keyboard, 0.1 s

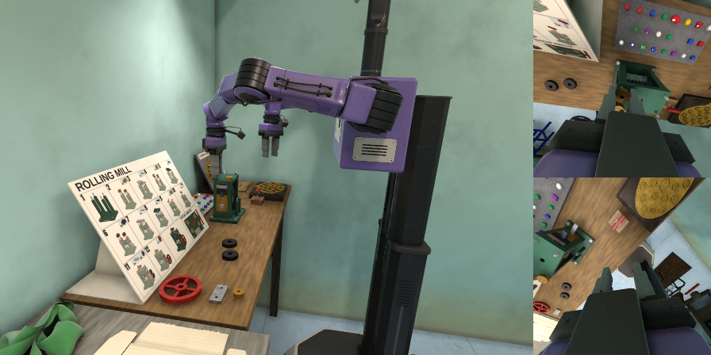R 23 220 1220, 0 100 0, 74 0 68, 40. L -169 261 1068, 0 100 1, 16 -1 99, 24. Base. Camera 452, 1 25 97, 100 -4 0

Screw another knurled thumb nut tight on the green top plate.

L> d1 f1 w1 x12
